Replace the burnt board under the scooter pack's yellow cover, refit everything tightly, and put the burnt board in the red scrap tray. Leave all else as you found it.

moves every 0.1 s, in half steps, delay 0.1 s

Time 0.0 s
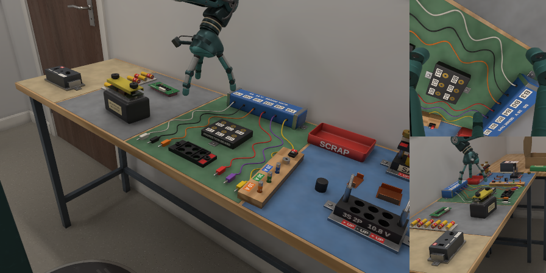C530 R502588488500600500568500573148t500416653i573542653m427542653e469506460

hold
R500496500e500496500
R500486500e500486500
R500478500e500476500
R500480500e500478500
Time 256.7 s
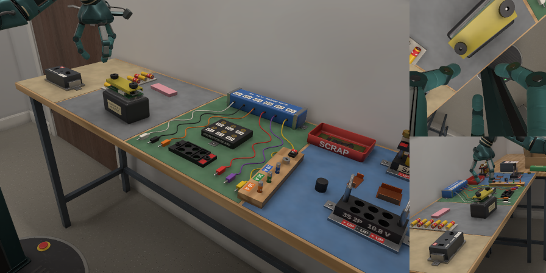C530 R420570496498600496458495410059t500462652i533519652m468519653e373535436

hold
hold
hold
hold
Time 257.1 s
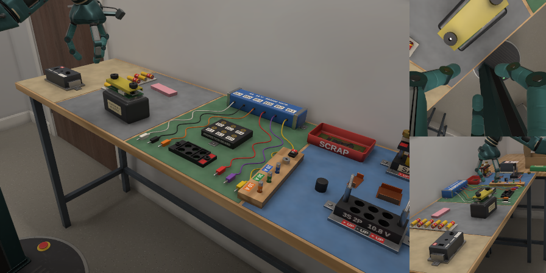C530 R417570492497600495458495410059t500462652i533519652m468519653e371536434

hold
hold
hold
hold
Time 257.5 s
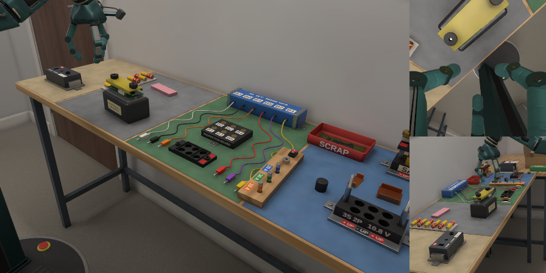C530 R417570492497600495458494410059t500462652i533519652m468519653e371536434

hold
hold
hold
hold
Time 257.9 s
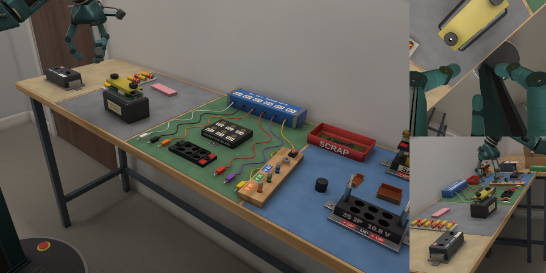C530 R417570493497600495458494410059t500462652i533519652m468519653e371536434

hold
hold
hold
hold
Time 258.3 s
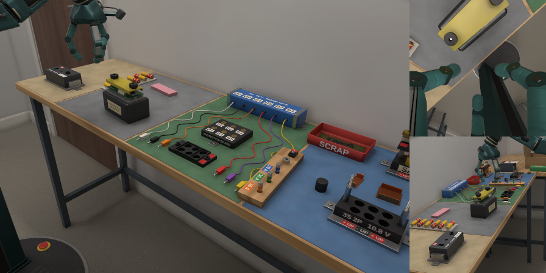C530 R417570492497600495458494410059t500462652i533519652m468519653e371536434

hold
hold
hold
hold
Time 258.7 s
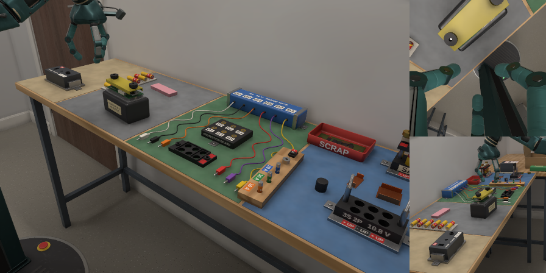C530 R417570493497600495458494410059t500462652i533519652m468519653e371536434

done
